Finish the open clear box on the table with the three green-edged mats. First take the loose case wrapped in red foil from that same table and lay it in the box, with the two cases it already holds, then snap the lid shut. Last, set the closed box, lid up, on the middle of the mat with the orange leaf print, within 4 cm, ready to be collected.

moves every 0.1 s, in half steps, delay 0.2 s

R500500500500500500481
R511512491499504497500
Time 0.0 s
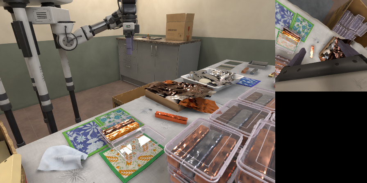C524 R491534439501600500504500600110e472493526

R528532473499510497460
R545554456499516494460
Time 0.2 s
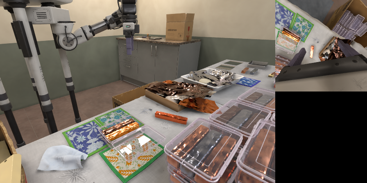C524 R491534439501600500504500600110e472493526

R555570448498522492460
R557580445497524491460e526538455
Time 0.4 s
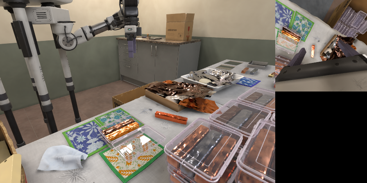C524 R495539435502600499509500600105e474495524

R556584446498522492472
R554588449498522492500
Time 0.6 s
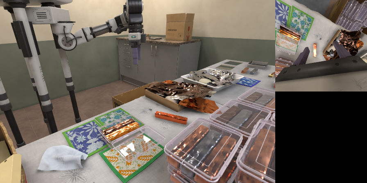C524 R501547429505600499518501598076e477499519

R550592452497520491500
R549594453497518491500e515546464
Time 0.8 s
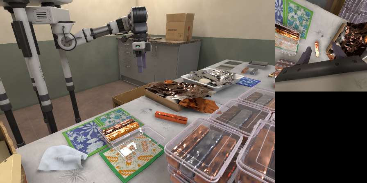C524 R507555424507600498525500597060e479503514

R549594453497518491500e514548459
R549592453497516493500e512546455
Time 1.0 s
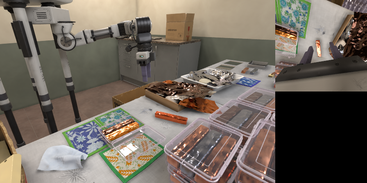C524 R512565419510599496532500595055e481509510

R547592452496514495500
R543576459498510496500
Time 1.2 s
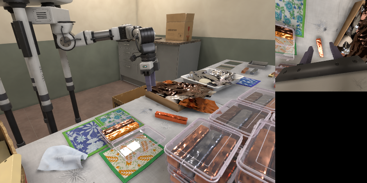C524 R517575414513599495538500592055e483514506

R533556469498506496500
R520532482499504497500
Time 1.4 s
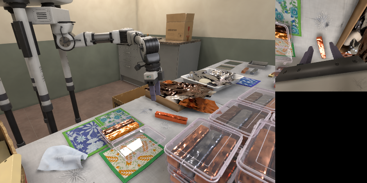C524 R522585409513599493543500590055e484519500

R507514493
hold
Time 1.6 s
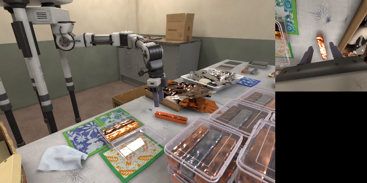C524 R524589407514599493544500590055e484523496

R500500500
R500500500498500499497
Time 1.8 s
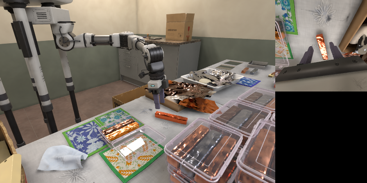C524 R525591406514599493545500589055e484524495

R498512499
R498532499
R497542501e501516496
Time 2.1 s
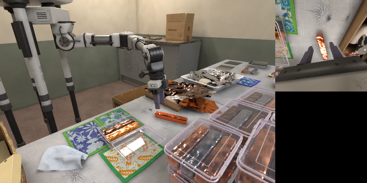C524 R525591406515599493545500589055e484525495

R499540502500502500497e501514496
R500532500e499514497
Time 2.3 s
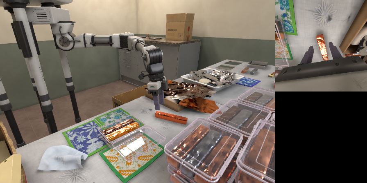C524 R525594406515599492545500589052e484526495

R498528499500500500497e498516499
R498520499e499512497
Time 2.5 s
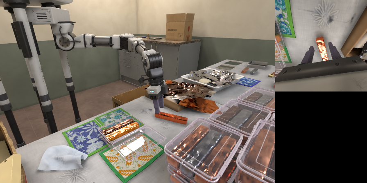C524 R525598406515599492545500589049e484528495

R500508500e500500500
Re500500500
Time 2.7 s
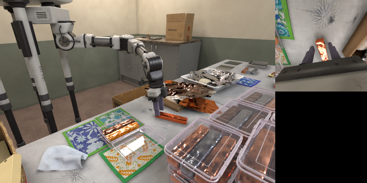C524 R525601406515599492546500589046e484529495

R500498500500500500497
hold
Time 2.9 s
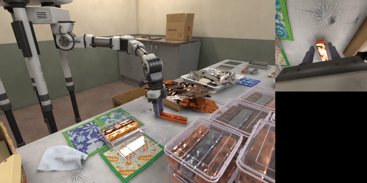C524 R525602406515599492545500589046e484530494

R500502500500500500497
hold
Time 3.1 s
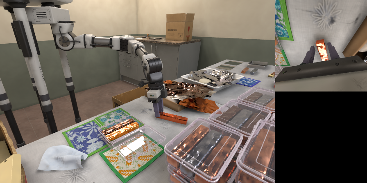C524 R525602406515599492545500589043e484530495

R500500500500500500497
hold
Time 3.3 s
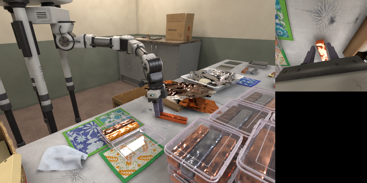C524 R525602406515599492545500589040e484530495

R500500500500500500497
hold
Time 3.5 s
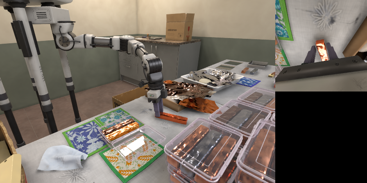C524 R525602406515599492545500589037e484530495

R500500500500500500497
hold
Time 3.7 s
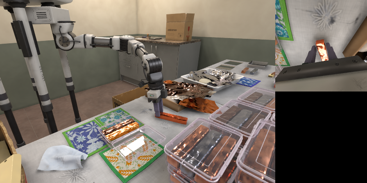C524 R525602406515599492545500589034e484530495

R500500500500500500497
hold
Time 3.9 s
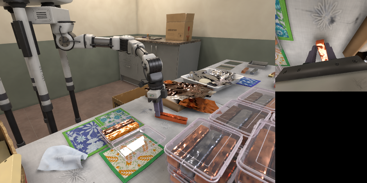C524 R525602406515599492545500589031e484530495

R500500500500500500497
hold
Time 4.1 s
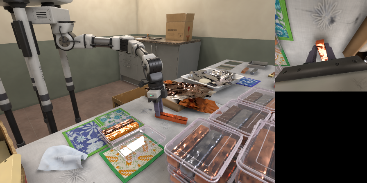C524 R525602406515599492545500589029e484530495

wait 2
R495472497500496500500
R490442490502492501500
R475424473501484503500e503456478
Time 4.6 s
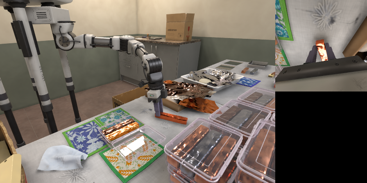C524 R525602406515599492545500589029e484530495

R456424455502476504500
R445430443502470504500
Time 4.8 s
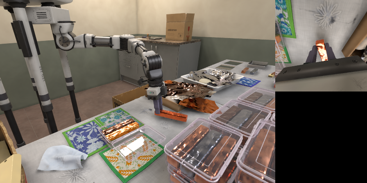C524 R524596405515599493543500590029e484528494

R439438437501466506500
R434454433501460506500
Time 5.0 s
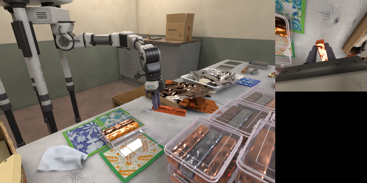C524 R519588401514599495535500594029e484523490

R430470428501454506500e489482427
R425488425500448507500e486490425
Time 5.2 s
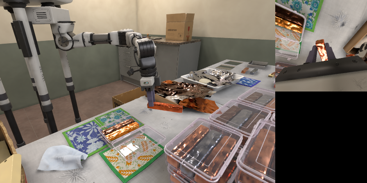C524 R513582394513599497523500597029e484520485

R425500422499446509500e482498420
R425508422499444509500
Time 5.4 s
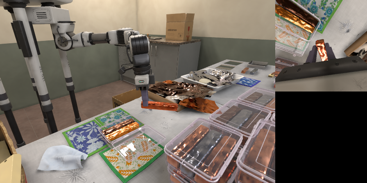C524 R505578387511599499507500600029e483518477

R425512422499444509500
R427512426497446508500
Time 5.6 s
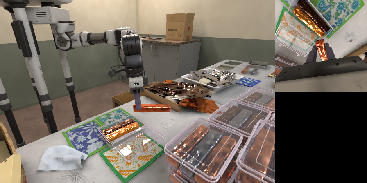C524 R499578381509600500492501600029e481518469

R434514431495450507500
R449512446497460505500
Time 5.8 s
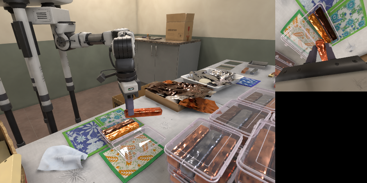C524 R489579370504600501467500594029e478519460

R465508462498472503500
R484504482499486502500
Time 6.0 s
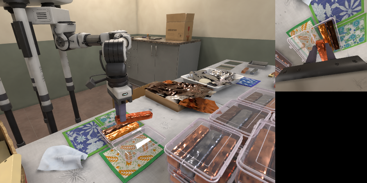C524 R482581363502600501450500587029e476521454

hold
hold
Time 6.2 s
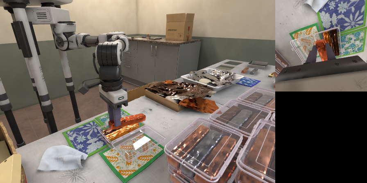C524 R478582359500600500441500580029e474522450

hold
hold
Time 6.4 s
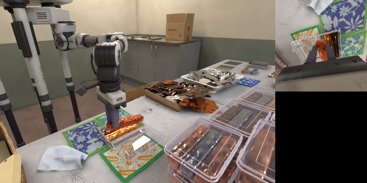C524 R477582358500600500439500579029e473522449

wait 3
R501512503e502500501
R502524504e504506505
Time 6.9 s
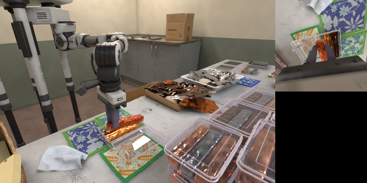C524 R477582358500600500439500579029e473522449

R504526501e503510502
R504524498e499512497
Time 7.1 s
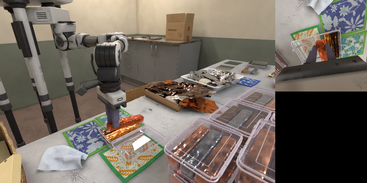C524 R477583358500600500439500580029e474522449

R504518498
R503520499
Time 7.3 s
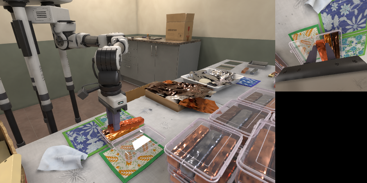C524 R478586358500600500439500580029e474524450

R501524498
R500526500
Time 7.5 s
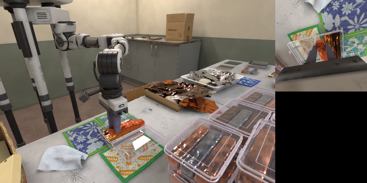C524 R478587358500600500439500579029e473524449

R500524500
R499520502
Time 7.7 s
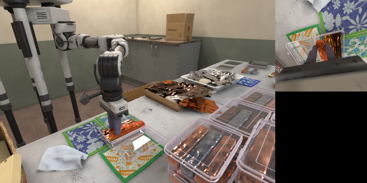C524 R478590358500600500439500579029e473526449

R499514502
R500506500
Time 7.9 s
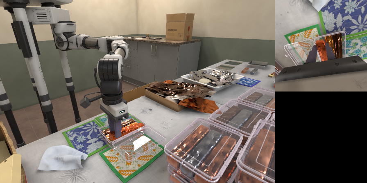C524 R478593358500600500439500580029e473527449

hold
hold
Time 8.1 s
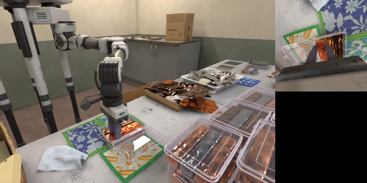C524 R478595358500600500439500580029e473528449

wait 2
R500500500500498500509
hold
R500500500500500500500
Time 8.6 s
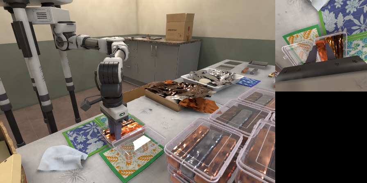C524 R478595358500600500439500580029e473528449

hold
hold
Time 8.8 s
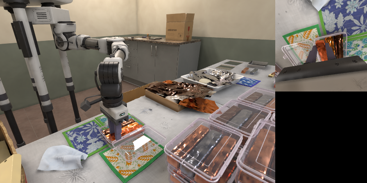C524 R478595358500600500439500579033e473529449

hold
hold
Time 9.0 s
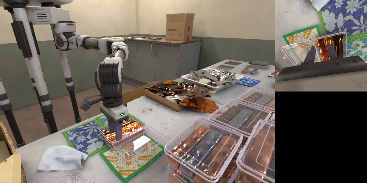C524 R478595358500600500439500579038e473529449

hold
hold
R498500499
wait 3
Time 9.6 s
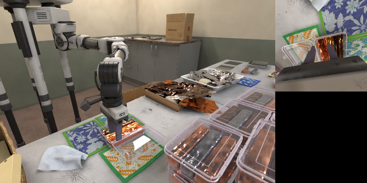C524 R478595358500600500439500579038e473529449

R513474499491502503497
R527452499481504506500e520484535
R558454511474504509500e527494560
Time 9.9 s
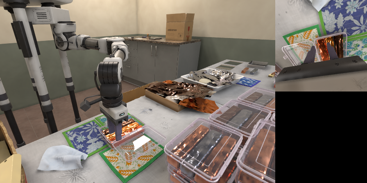C524 R478595358500600500439500579038e473529449

R583474520470504511500e529508568
R597486528469504513463
